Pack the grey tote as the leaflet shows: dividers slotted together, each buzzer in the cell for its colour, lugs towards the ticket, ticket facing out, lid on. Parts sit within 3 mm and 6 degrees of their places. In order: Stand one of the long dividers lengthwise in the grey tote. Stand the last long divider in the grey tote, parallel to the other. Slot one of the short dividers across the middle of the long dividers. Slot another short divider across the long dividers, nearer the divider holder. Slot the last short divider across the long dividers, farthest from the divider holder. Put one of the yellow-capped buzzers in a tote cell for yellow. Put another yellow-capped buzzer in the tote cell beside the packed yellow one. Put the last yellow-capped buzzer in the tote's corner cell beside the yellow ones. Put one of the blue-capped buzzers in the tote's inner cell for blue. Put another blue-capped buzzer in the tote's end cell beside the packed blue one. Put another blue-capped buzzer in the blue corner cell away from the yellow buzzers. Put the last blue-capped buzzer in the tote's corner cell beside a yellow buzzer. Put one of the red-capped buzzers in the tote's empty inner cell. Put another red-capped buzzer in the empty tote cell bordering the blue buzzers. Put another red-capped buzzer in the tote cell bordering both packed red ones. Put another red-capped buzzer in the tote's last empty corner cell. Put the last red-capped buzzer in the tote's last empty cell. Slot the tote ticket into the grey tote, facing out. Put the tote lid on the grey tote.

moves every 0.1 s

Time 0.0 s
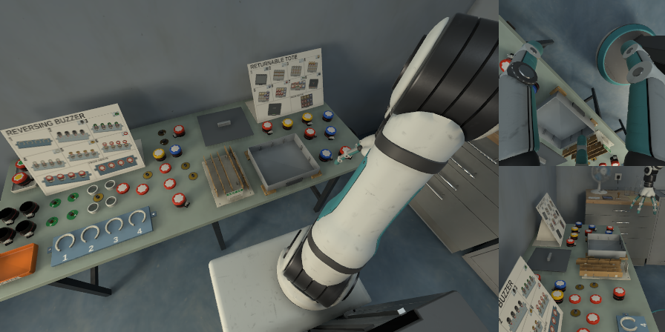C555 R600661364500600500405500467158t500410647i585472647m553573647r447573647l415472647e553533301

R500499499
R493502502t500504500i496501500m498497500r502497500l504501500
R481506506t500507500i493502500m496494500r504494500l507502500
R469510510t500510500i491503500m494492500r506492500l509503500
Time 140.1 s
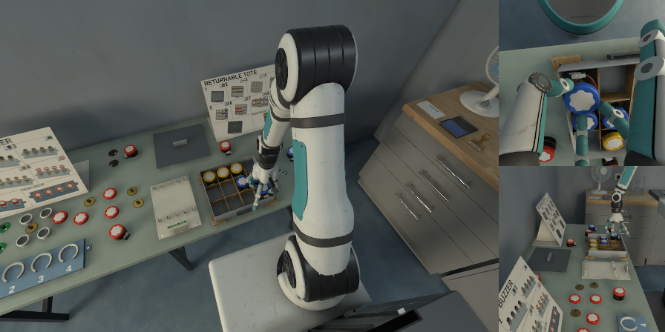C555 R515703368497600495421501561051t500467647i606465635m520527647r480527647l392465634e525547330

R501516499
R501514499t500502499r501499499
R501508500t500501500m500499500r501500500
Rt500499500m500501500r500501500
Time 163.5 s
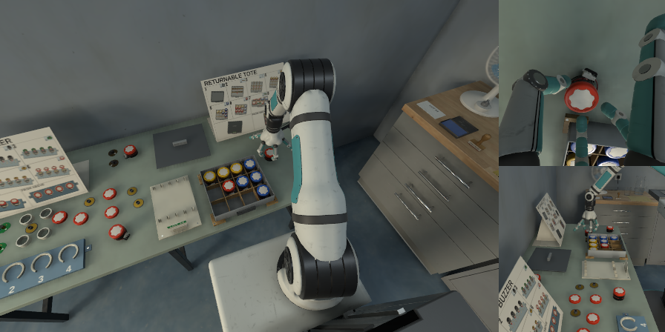C555 R526709420500600500464500407062t500461647i610464632m523532647r477531647l388463630e530570351

R501504499
hold
R500499499
Rt500505500i503499497m498497500r503497500
Rt500506500m497496500r504495500
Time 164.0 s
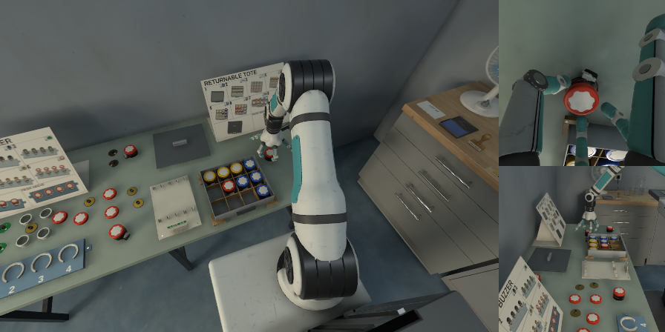C555 R526710420500600500464500407060t500462647i610464632m522531647r477531647l388463630e530571351

Rt500506500m497496500
Rt500506500m497496500r504495500
Rt500501500m497496500r501499500
Rt500503499m499499500r502497499
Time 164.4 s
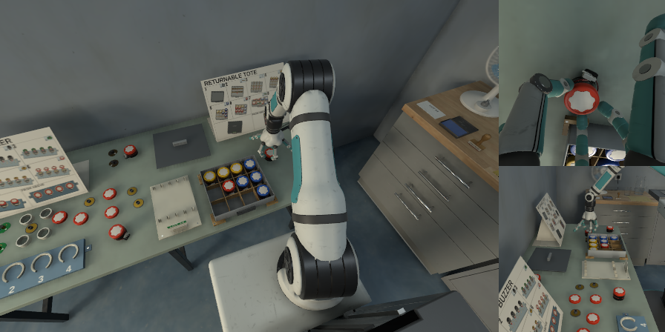C555 R526710420500600500464500407051t500468647i610464632m519527647r480528648l388463630e530571351

Rt500504498i501500499m499499499l501501501
Rr502497498l502501502
Ri499500500l502501502
Rt500503499l502501502
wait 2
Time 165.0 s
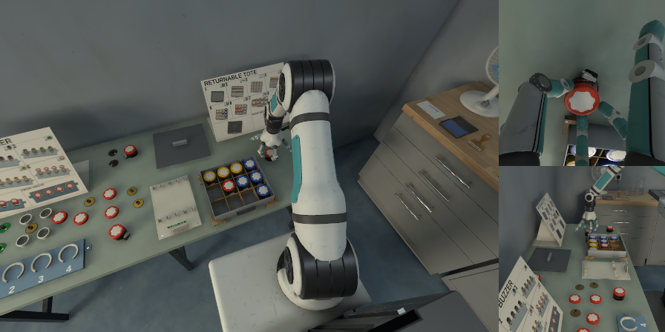C555 R526710420500600500464500407051t500468647i605466636m519527647r480528647l390465632e530571351

R500487499
R500474498
R499465494500503500500
R496464488500507500500
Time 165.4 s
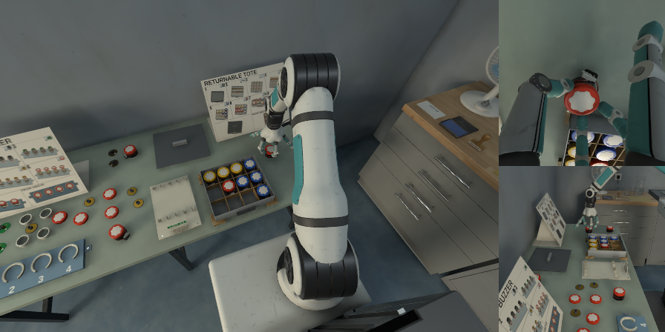C555 R525700419500600500462500407051t500468647i605466636m520527647r480528647l391465633e530565347

R489475474500516500500
R483489459499525500500
R480496453499530500500
R480498452500531500500
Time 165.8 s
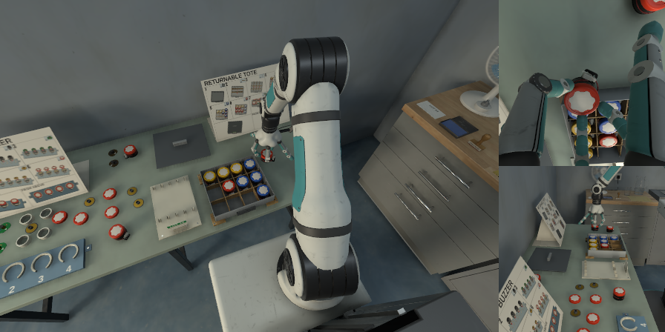C555 R519694404500600500433500425051t500468647i605466636m519527647r480528647l391465633e527553338

R480499452500530501500
R480499453500530501500
R481499453499530500500
R481499453499530500500
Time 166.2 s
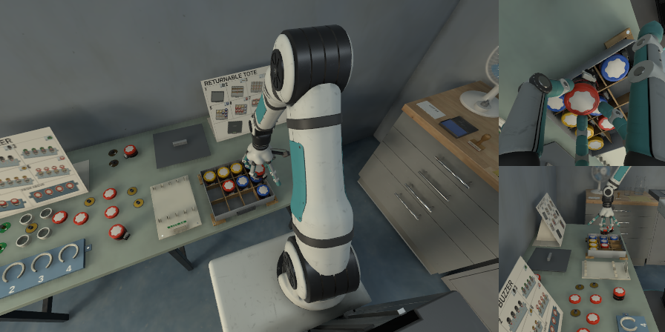C555 R510694383500600501407501463051t500468647i605466636m519527647r480528647l391465633e522546328

R481499454499530501500
R482500456499528501500
R487503466500521500500
R492506478500514500500
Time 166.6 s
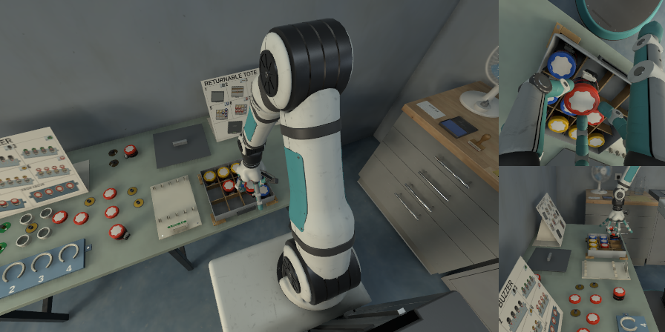C555 R502694365501600501400501503051t500468647i605466636m519527647r480528647l391465633e518541320

R497505490499507501500
R500501497499502501500
hold
hold
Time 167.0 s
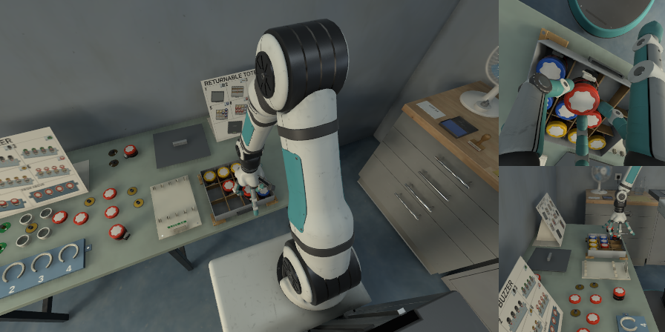C555 R501696362500600500400500509051t500468647i605466636m519527647r480528647l391465633e517542320

R501508500499500500500
R500518501
R500520501499501499500
R501517499
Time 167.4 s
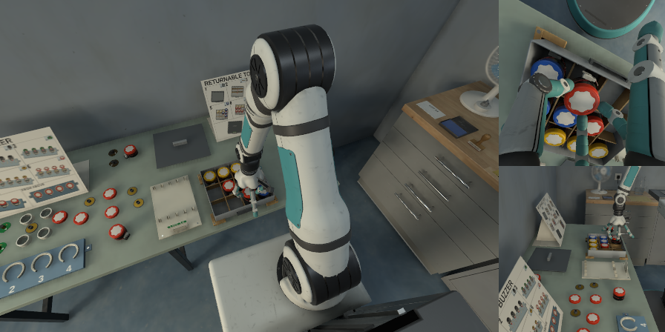C555 R500702363501600498401501510051t500468647i604466636m519527647r480528647l391465633e515546326

R501516499
R501515499t500502499i503499497r501497499
R501509499t500501500i501500499m500499500r500499500
Rt500499500i501500500m500501500r500501500
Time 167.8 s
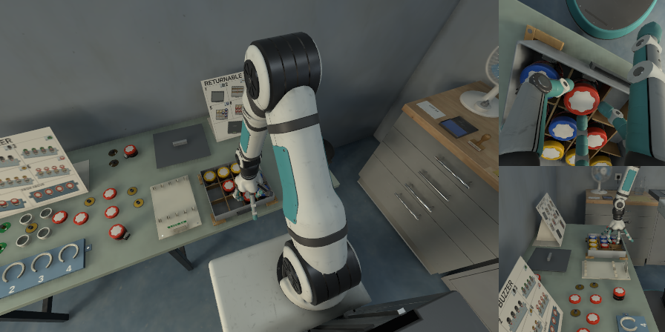C555 R500708362501600498401501510051t500467647i603466637m520527647r480527647l391465633e513550330

hold
Rt500499500m501501500r499501500
Ri501500500m501501500r499501500
Rt500499500i501500500m501501500r498502500
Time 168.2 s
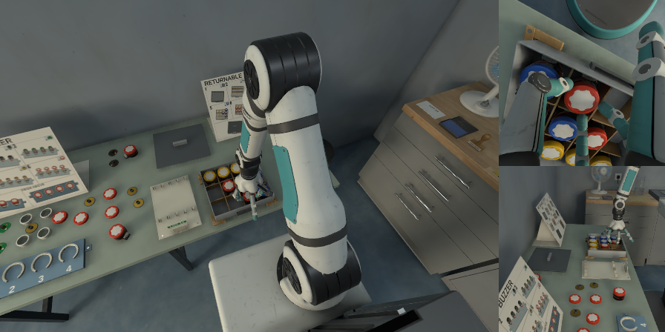C555 R500708362501600498401501510053t500466647i605466636m520528647r479529647l391465633e513550330

Ri499500501
Ri500499500r499502500
hold
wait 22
R502487500
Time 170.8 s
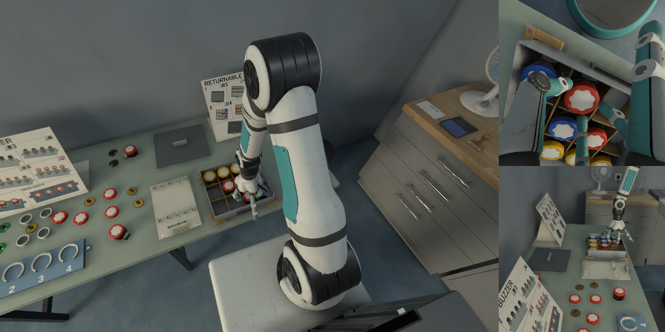C555 R500708362501600498401501510056t500465647i605465636m521529647r478531647l391465633e513550330

R505476502500499501500
R519476507500498501500t500499500i504499497r501499500l498499498
R534482512500497500500t500498499i506499495m501501500r500499500
R543490517500496500500t500496499i505499496m502503500r499501500l497499497
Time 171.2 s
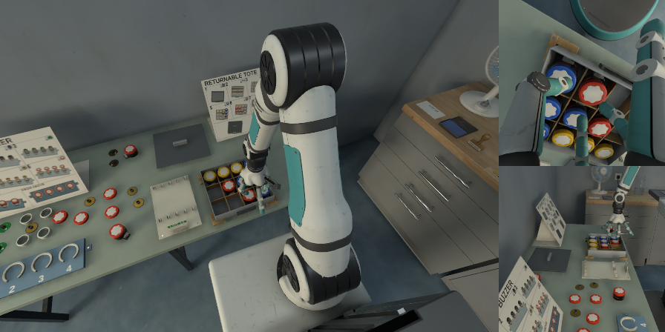C555 R508699366500600498400500507057t500464647i607465635m521529647r479530647l390464632e520544325

R546497519501495500500i504499496
R548500519501495500500t500498500i504499496l497499497
R548500518500496499500
R548499518500496499500
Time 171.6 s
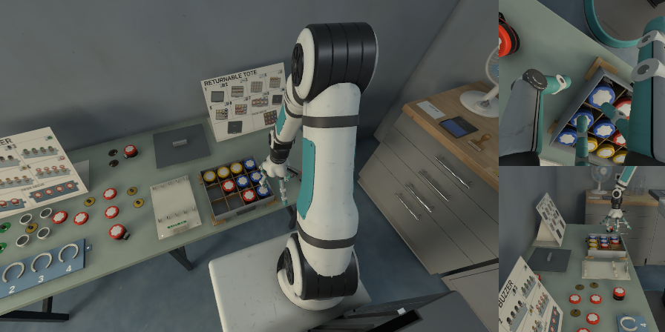C555 R528698374500600499400500500062t500461646i608465633m523532647r477531647l389464631e532545328

R547499519501495500500l497499497
R547500519501495500500
R547500519501495499500
R546499518501496499500
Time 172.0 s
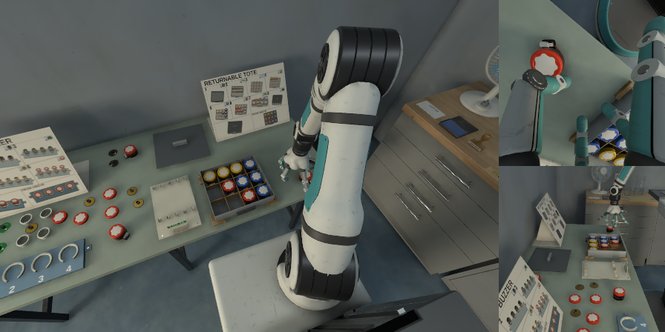C555 R549698383499600500400499493062t500461646i608465633m523532647r477531647l389464631e542548332

R543500516500496499500
R531507512500497499500
R518513507
R507509502
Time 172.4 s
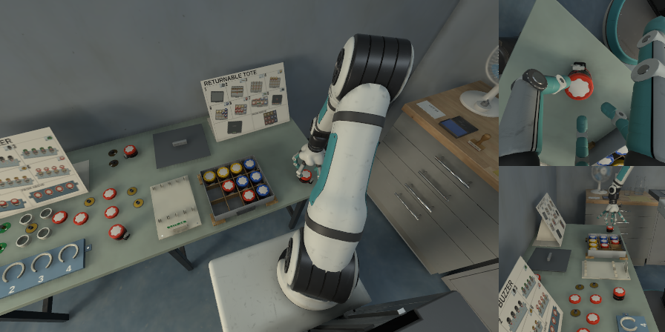C555 R563702388500600499401500489062t500461646i608465633m523532647r477531647l389464631e550553336

R502502500
hold
hold
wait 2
R499499499
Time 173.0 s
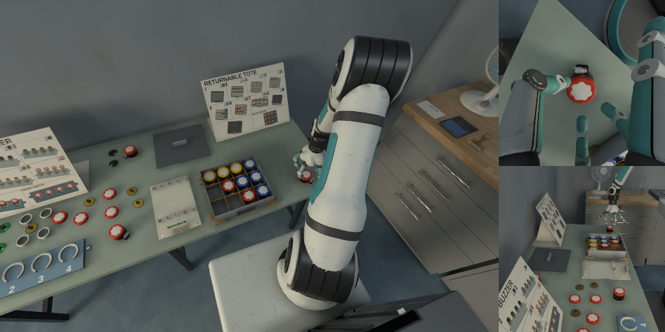C555 R564702389500600500401500489062t500461646i608465633m523532647r477531647l389464631e550554336

hold
R499499499
hold
hold
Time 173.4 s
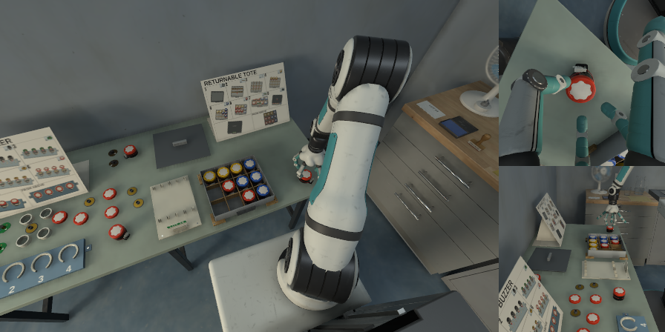C555 R563702389500600500401500489062t500461646i608465633m523532647r477531647l389464631e550553336

R501507499501499500500
R501515499501498500500
R501516500
R500514500
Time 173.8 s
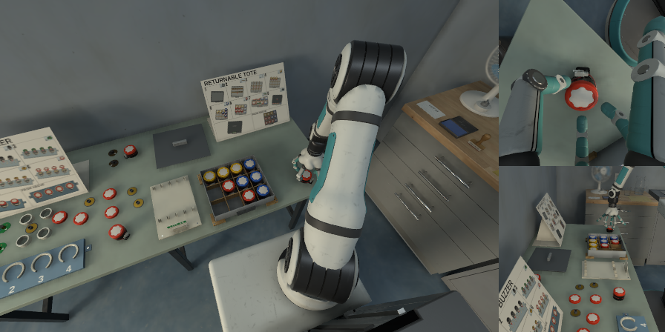C555 R564708389500600500401500487062t500461646i608465633m523532647r477531647l389464631e551557339

R500508499
hold
hold
Rt500501500m499498500r501498500l499499498
Rt500505500m497495500r503496500
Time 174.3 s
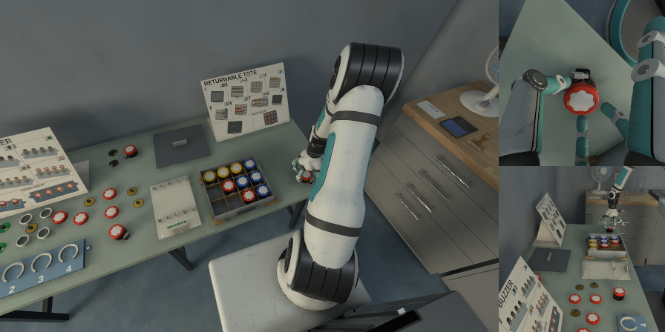C555 R564710389500600500401500487060t500462646i608465633m522531647r478531647l390464631e551558340

Rt500508500r503496500
Rt500505500m497495500r503496500l497499497
Rt500505500m497495500r503496500
Rt500502499m499498499r501498499
Ri502499498m499499499l498500498
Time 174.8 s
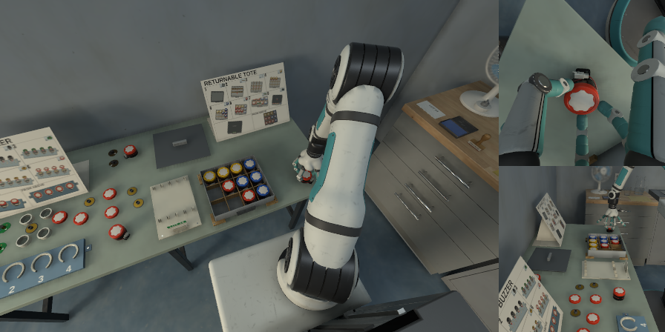C555 R564710389500600500401500487051t500467647i608465633m520526647r480528647l391464632e551558340

Rl499500499
Ri501500499l499500500
hold
hold
R500487499i502499498l501500501
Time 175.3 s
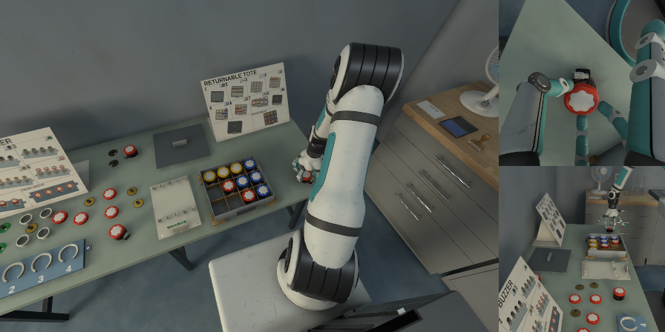C555 R564710389500600500401500487051t500467646i606466635m520527647r480528647l391465633e551558340

R500474499l503501503
R496465497500501500500
R489464494500503501500l500500499
R474475488500506501500
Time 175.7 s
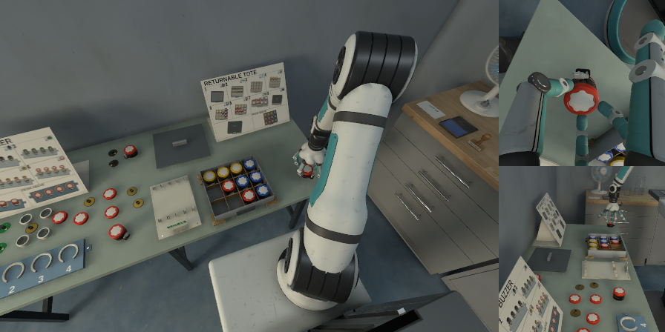C555 R561696388500600501401500489051t500467646i606465636m520527647r480528647l393465635e548549332

R460490483499509501500
R454497480499510501500
R454499480500511501500
R454499479500511501500
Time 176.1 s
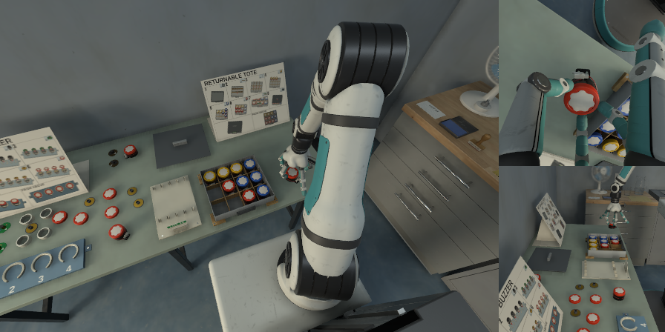C555 R542694380499600500400499504051t500467646i606465636m520527647r480528647l396466637e539544327

R454499479500511502500
R454499480500511502500
R454499480500511502500
R453499480500511502500
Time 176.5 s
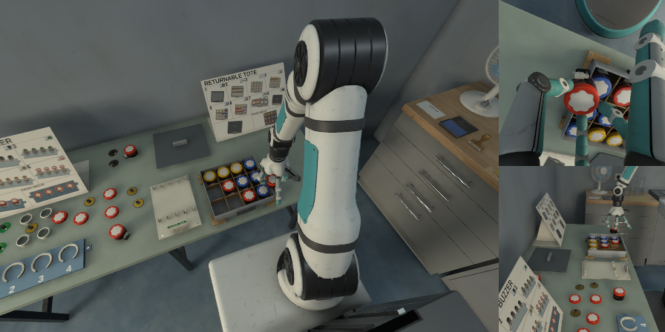C555 R522694371498600501402498521051t500467646i606465636m520527647r480528647l396466637e529541323

R454499480499511502500
R454499480499511502500
R454499480500511502500
R455499480500510502500
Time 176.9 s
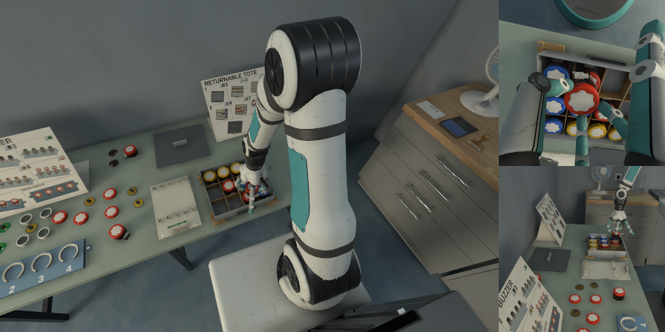C555 R501694363496600501408496538051t500467646i606465636m520527647r480528647l396466637e519540319

R458500482499510502500
R468503486499508502500
R480506491499505501500
R491504496
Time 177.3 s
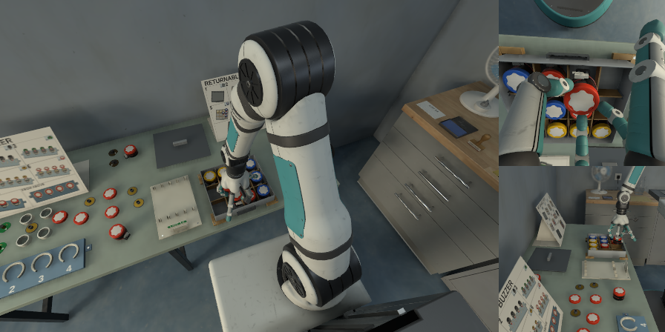C555 R486695357496600501413496549051t500467646i606465636m520527647r480528647l396466637e512541317

hold
hold
R501499499500500501500
R501499499
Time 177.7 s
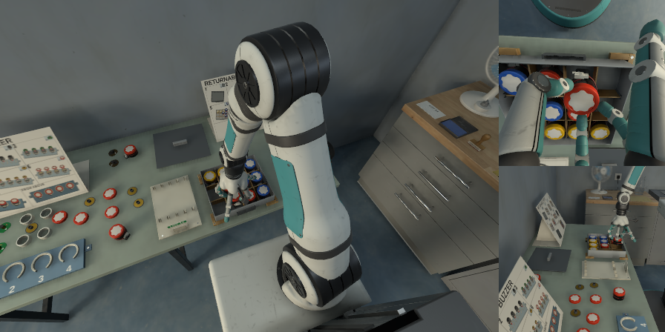C555 R485696356495600500413495549051t500467646i606465636m520527647r480528647l396466637e511541317

hold
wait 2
R502499500
R503499500
hold
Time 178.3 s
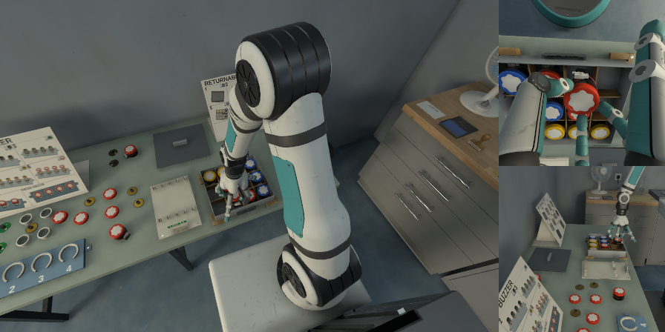C555 R486696356495600500413495549051t500467646i606465636m520527647r480528647l396466637e511541317

hold
hold
R501508500
R500517501501499500500
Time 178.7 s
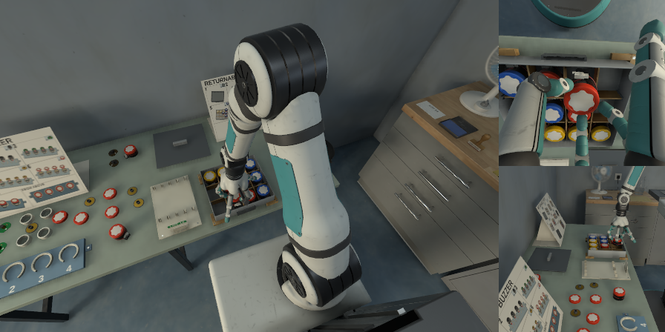C555 R486698357495600500413495549051t500467646i606465636m520527647r480528647l396466637e510542319

R500520501
R501518500
R502516499
R502514498i502499498m499500500l496499497
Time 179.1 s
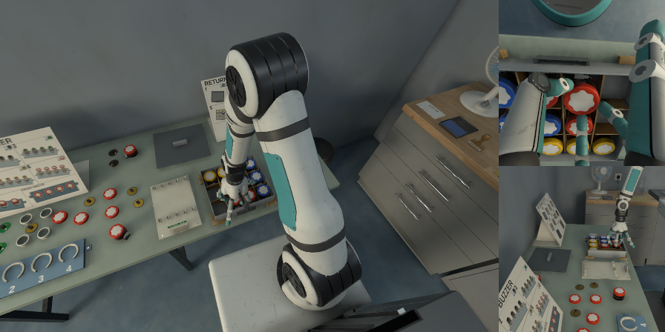C555 R486707357495600501413495548051t500467646i606465636m520527647r480528647l396466637e507548325

R501508499t500501500i501500499m499500500r500499500l499500499
Rt500499500i501500500m501500500r500501500l501500500
Rm501500500r500501500l501500501
Rt500499500m501501500r499501500l503501502
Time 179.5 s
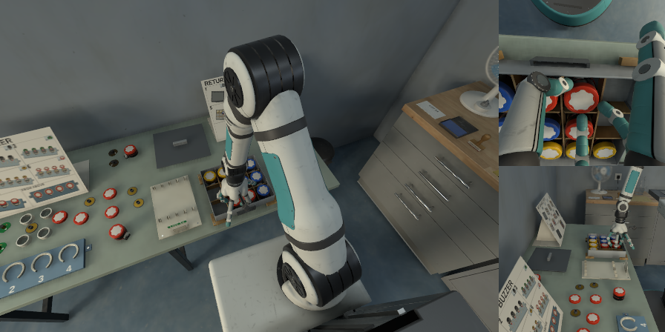C555 R486708357495600501413495548053t500466647i605466636m520527647r480529647l395466636e506549326

Rt500499500l502501502
Ri504499497m501502500l495499496
R501498499t500499500i505498495l492498494
R501487499i505498495m500501500
R498477498i503499497l496498496
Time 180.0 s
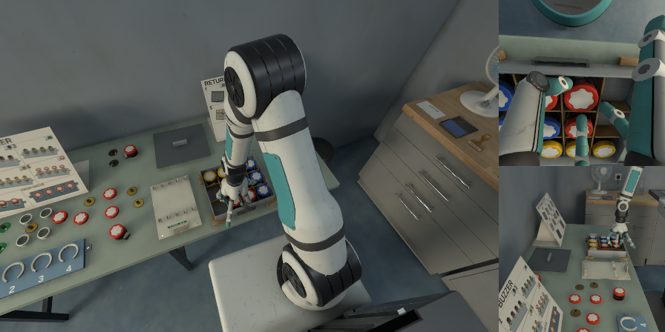C555 R486706356495600501413495548055t500465647i608465633m521529647r479529647l391465633e507548325

R483476494500502500500r501500500l497498497
R467482489499503499500t500498500m501501500r500501500l497499497
R456491487499504499500t500496500m502502500r498503500
R452497486499505500500i504499496r498502500
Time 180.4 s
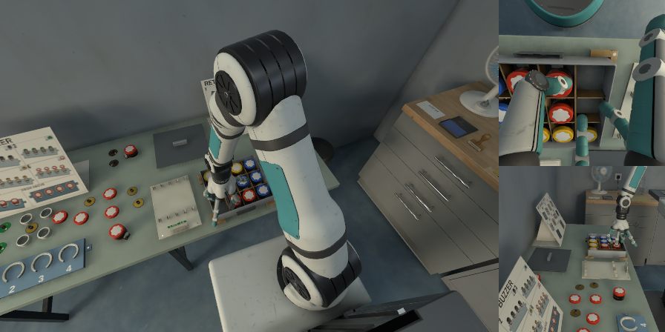C555 R472698353496600501415496552058t500463647i610464632m522530647r478530647l388464630e503544317

R451499485500505500500l498499498
R452499485500505500500
R452499485499505500500
R451499486499505500500l499500499
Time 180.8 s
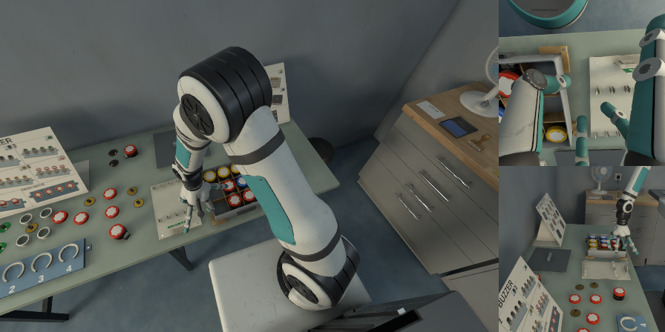C555 R451698346497600501419497559062t500461647i610464632m523531647r477531647l387463629e492548312

R451499486500505500500
R451499485500505501500
R452499485499505501500
R452499486499505500500
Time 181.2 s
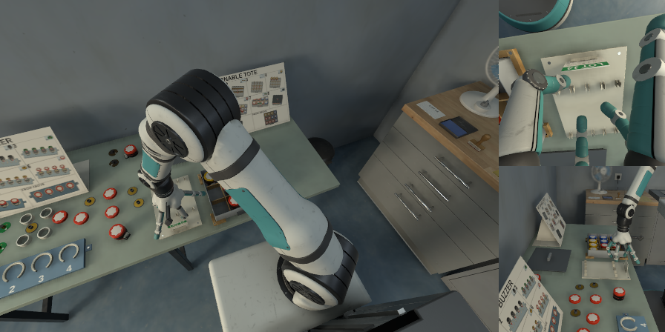C555 R428698340498600500424498565062t500461647i610464632m523531647r477531647l389464631e482553308

R452499486500505500500l498499498
R451499485500505500500
R451499485500505500500
R451499485500505501500
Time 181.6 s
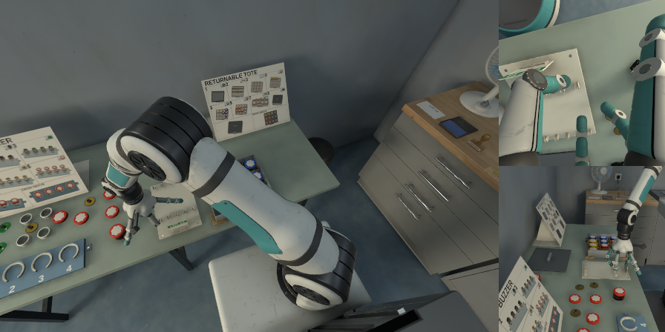C555 R406698334499600500429499571062t500461647i610464632m523531647r477531647l387463629e471562305

R452499485500505501500
R452498486500505500500
R453499486499504500500
R456500486499504500500
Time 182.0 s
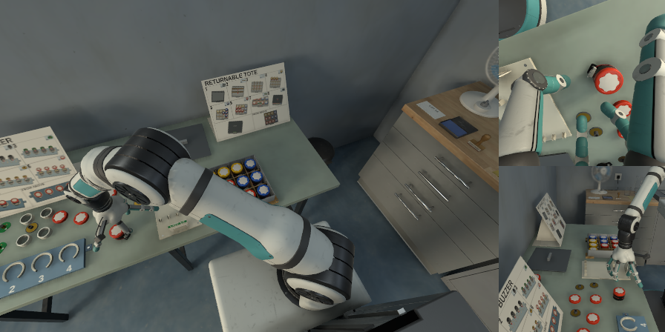C555 R384698328500600500435500576062t500461647i610464632m523531647r477531647l387463629e462574301

R469506490500503500500
R482512494501502501500
R493509498
hold
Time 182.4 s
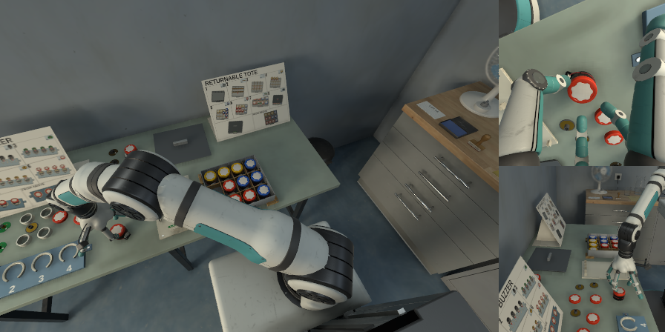C555 R375702325500600500438500578062t500461647i610464632m523531647r477531647l387463629e457583300

hold
hold
R501506499499500500500
R501514500
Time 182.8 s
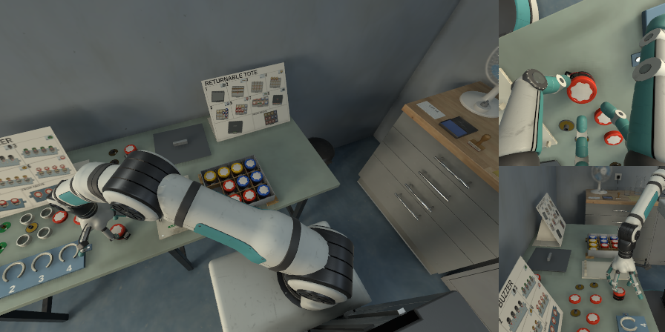C554 R374703325500600500438500578062t500461647i610464632m523531647r477531647l387463629e456584300

R501516500
R501513500
R501507499
hold
